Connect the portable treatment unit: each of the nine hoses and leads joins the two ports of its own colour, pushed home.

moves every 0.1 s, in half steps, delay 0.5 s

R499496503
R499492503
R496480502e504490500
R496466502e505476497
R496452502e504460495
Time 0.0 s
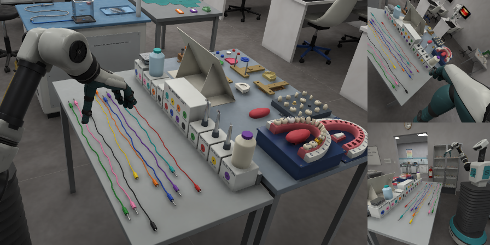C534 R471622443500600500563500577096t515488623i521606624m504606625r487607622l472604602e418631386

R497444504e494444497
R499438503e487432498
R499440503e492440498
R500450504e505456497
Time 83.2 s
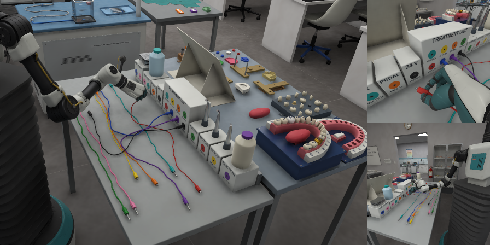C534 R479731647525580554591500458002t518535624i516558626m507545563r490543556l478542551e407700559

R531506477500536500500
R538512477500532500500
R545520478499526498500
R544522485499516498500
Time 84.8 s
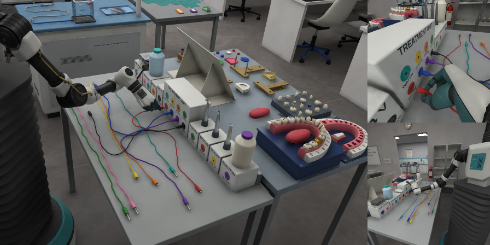C534 R499740635552580531551500414002t518534625i516558626m507545563r490543556l478542551e412697579

R497496499
hold
hold
R500496500
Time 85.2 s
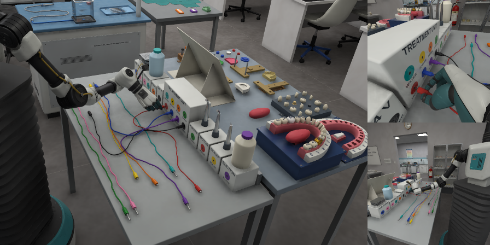C534 R501739636551579535557500418002t518534625i516558626m507545563r490543556l478542551e412697577

hold
R502496499498500501500
R500496500
R501496502
R501496502502502499500
R501496502502506499500
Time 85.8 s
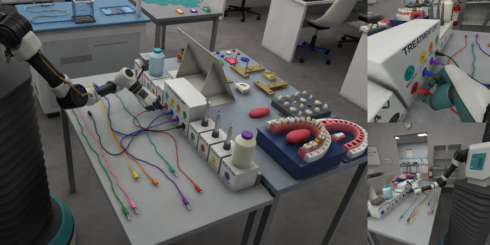C534 R501739636551579535557500418002t518534625i516558626m507545563r490543556l478542551e412697577

R500496504500510500500
R501496506500514500500
R504496507500518500500
R504496507500518500500t501513495i502485494
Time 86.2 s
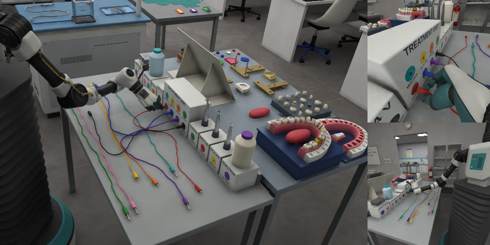C534 R501739636550579534557499418002t518534625i516558626m507545563r490543556l478542551e413696578

R504496507500516500500t503516494i503483493
R505496504t504518493i504481492
Rt504521492i504480491
Rt504522492i502477490
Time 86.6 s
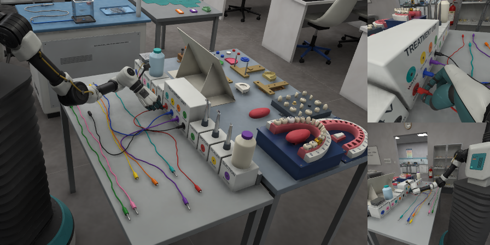C534 R502739637553579531550500414002t516534625i516558626m507545563r490543556l478542551e412695584

Rt504522491i499475488
Rt505523491
R500498504499500498500t507523491
Rt509524491i504477490
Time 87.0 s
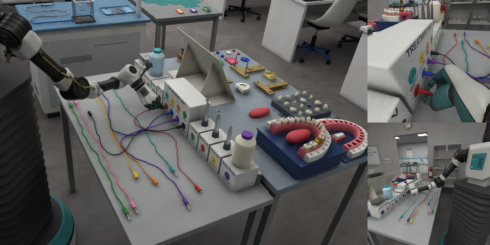C534 R502739637555579526542500409002t515535624i518558626m507545563r490543556l478542551e413693588

hold
hold
R504498500500490500500t509529487i506474487
R507498501500482500500t509536481i507467481
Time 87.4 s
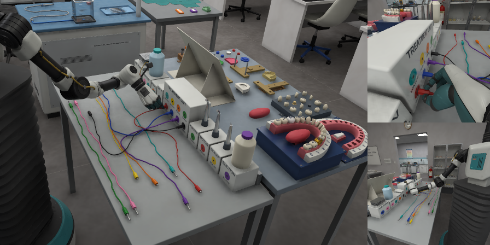C534 R503739637556579526542500409001t513535624i516557625m507545563r490543556l478542551e413693589

R510496501500492500500t510537480i508466480
R510498506500508500500t510538480i508465480
R509498509502514499500t508536481
R510498510502510499500
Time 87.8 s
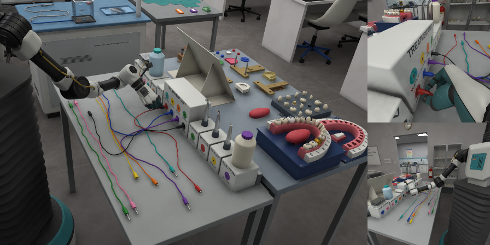C534 R503739638556579526542499409001t515534624i516557625m507545563r490543556l478542551e413693588

R512498509500506500500
R514500508500504500500
hold
Rt506535482i508464479
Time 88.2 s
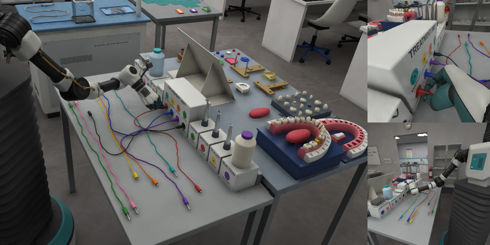C534 R504739638555579527544499410000t516537624i516556625m507545563r490543556l478542551e413693590

hold
R511502508
hold
hold
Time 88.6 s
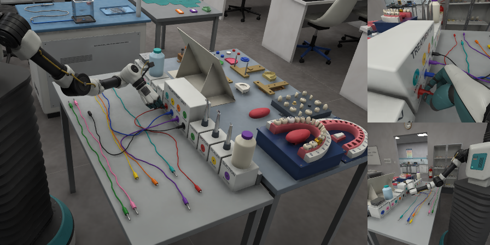C534 R504739638556579524540499408000t515537623i516557625m507545563r490543556l478542551e414691592

R506502503500492500500t506531485i507467482
R501502497500484500500t506529487i506470484
R498502492499480498500t505527488i506472486
R495502491499480498500t503520492i504479491
R494502494500486500500t500508498i501493498
Rt499500499i500501500
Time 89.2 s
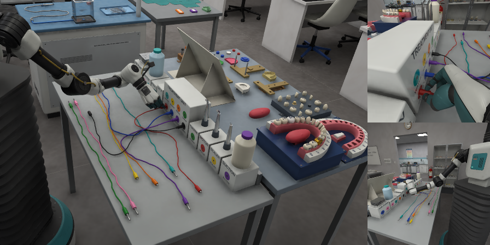C534 R504739638556579524540500408000t513537623i516557625m507545563r490543556l478542551e414691592

Rt498498499i499503500
Rt498497499i499505500
Rt499494500i499508500m500498503r500498503l500498504
Rt499494501m500499507r500499503l500499503
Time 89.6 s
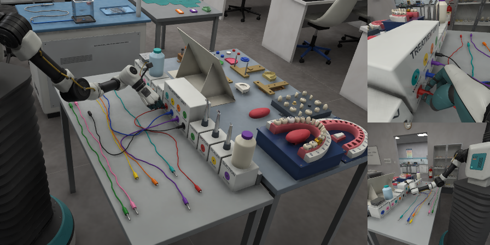C534 R504739638553579531550499414000t515536624i516556625m507545563r490543556l478542551e414694585

Rt501496501m500500506r500498507l501498506
R497494499499498498500m500500503r500500504l501500503
R495488498497492495500m500500502r500500502l500500503
R490480499493484492500m500500502r500500502l500500502
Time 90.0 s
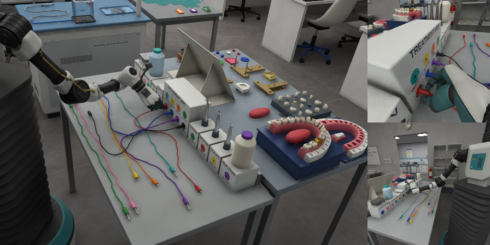C534 R504739637552579532553500415006t514532623i515561625m507545563r490543556l478542551e413695583

R488476500492476489500
R488476502489470488500m499500502r500500502
R486480503486466487500m499500502r500500502l501500501
R485480506486466487500m500500502
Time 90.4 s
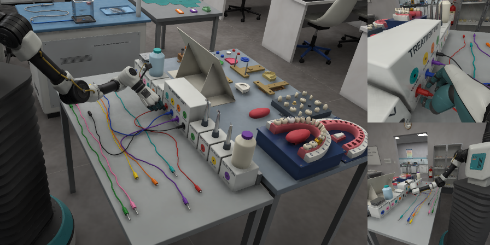C534 R504739637552579532554499416013t515527624i515567625m507543569r490541562l478540557e413695581

R481482508483466486500m500500502r500499501
R478482510483466486500m500500502r500499501
R475484509483466489500
R473486510483466489500
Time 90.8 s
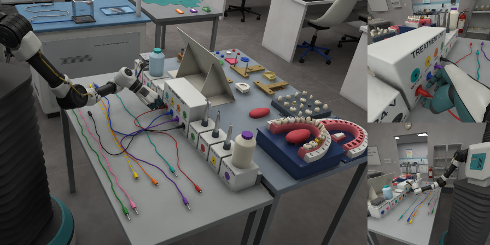C534 R502736637552577536565490425013t515527624i515567625m507543571r490541564l478539558e412697575

R472488511482468487500
R470488512482468487500
R467488511481466490500
R466490509481466490500
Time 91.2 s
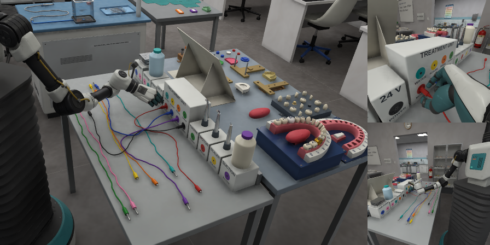C534 R499732639550577539580476445013t515527624i515567625m506543573r490540566l479539559e411698566

R466492509480468488500
R465492510480468488500
R463492511481468490500
R462494509479468491500
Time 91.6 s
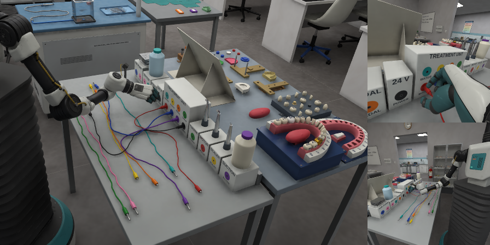C534 R493730641547578540588463469013t515527624i515567625m506543574r490540566l479539559e410699559

R464496508479468491500
R464496508479468491500
R464498508479466491500
R464500508479466491500
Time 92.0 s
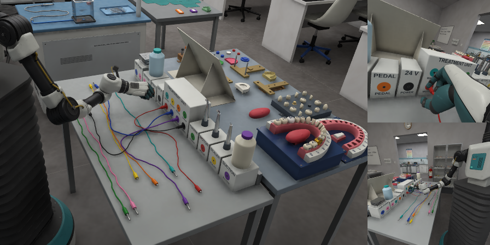C534 R485729643544581539588453500013t515527624i515567625m506543574r490540566l479539559e409698551

R465500507480466493500
R465500507480466493500
R465500507482466492500
R464502506483466493500
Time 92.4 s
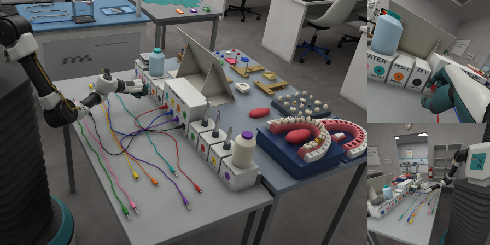C534 R477729645541584537582449527013t515527624i515567625m506543574r490540566l479539559e409697545

R467500507483464493500
R469502506483464493500
R469502506485464492500
R467502507487464493500
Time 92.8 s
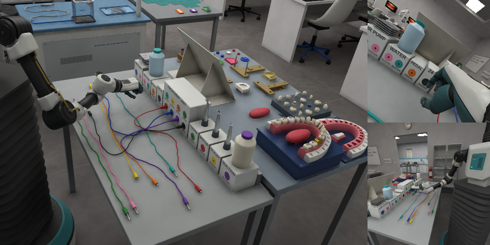C534 R471729646538586534570450550013t515527624i515567625m506543574r490540566l479539559e409696542

R469502506489464492500
R472500506489462492500
R471502505491462491500
R471500505493462490500
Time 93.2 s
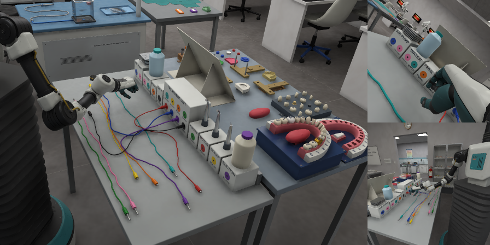C534 R464730647533589532550455574013t515527624i515567625m506543574r490540566l479539559e411693537

R470502503493462490500
R470500503494462489500
R470502500496462489500
R470502500497462486500
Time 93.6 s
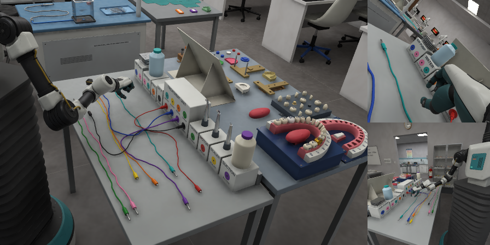C534 R458731648530589533529459586013t515527624i515567625m506543574r490540566l479539559e413691535

R471504497497462486500
R473504496497462486500
R472504495496462484500
R471506493498464483500
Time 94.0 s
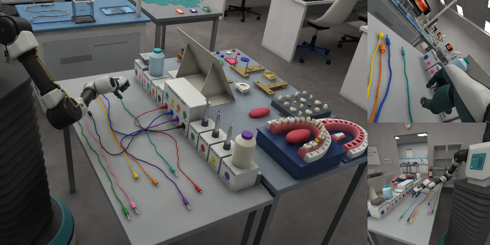C534 R451732648527589537498462593013t515527624i515567625m506543574r490540566l479539559e418686532

R472506490498464483500
R473508488498464483500
R473508488498464483500
R470508487498464483500
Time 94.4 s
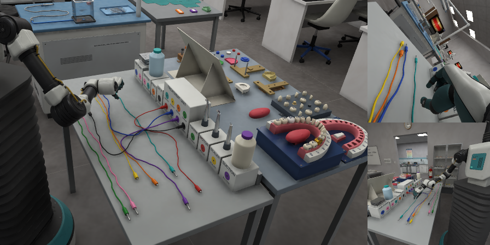C534 R447733648526587542473465590013t515527624i515567625m506543574r490540566l479539559e422682531

R471506484498464483500
R471506484499462482500
R473506483500462484500
R473506483499462485500
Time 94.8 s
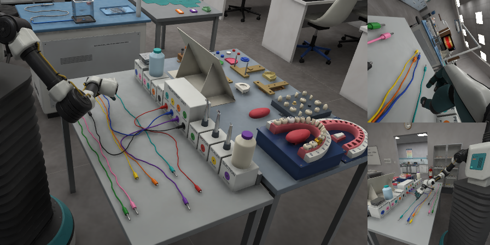C534 R441735646525585547447471580013t515527624i515567625m506543574r490540566l479539559e427676531

R474504482500462487500
R474502482501462486500
R473500480502462487500
R475500479503462489500
